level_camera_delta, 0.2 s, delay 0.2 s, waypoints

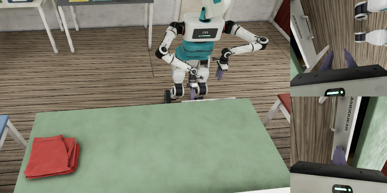R 419 1389 1167, 6 83 -55, 8 -56 -83, 0. L 665 1305 1375, 1 100 -5, -11 5 99, 43. Base. Camera 2125, 1 75 66, 100 -1 0

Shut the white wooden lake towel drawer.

R501501491499500500501 L500499500500500500500 B500500500
